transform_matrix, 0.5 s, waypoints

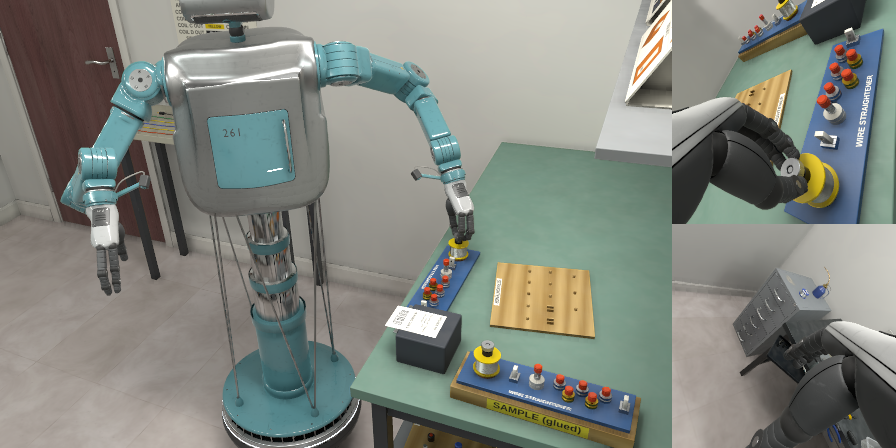R 492 -283 1081, 0 0 -100, 100 0 0, 96, tips 15 -12 123, 21 106 124, 4 106 125. L 223 505 902, 0 0 -100, -97 -25 0, 16, tips 16 -31 124, 24 -62 125, 7 -62 125. Base. Camera 1627 84 1778, -87 6 -49, 11 99 -7
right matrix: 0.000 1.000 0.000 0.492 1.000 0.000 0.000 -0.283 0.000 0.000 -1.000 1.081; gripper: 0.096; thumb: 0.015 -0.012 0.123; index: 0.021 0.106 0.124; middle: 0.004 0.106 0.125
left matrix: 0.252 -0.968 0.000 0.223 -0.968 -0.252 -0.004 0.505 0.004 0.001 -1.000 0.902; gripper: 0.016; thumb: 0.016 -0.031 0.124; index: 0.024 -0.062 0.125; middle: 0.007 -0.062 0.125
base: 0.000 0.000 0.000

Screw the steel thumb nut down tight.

left matrix: 0.662 -0.750 0.001 0.223 -0.750 -0.662 -0.002 0.505 0.002 0.000 -1.000 0.903; gripper: 0.022; thumb: 0.016 -0.027 0.125; index: 0.025 -0.065 0.125; middle: 0.007 -0.066 0.125
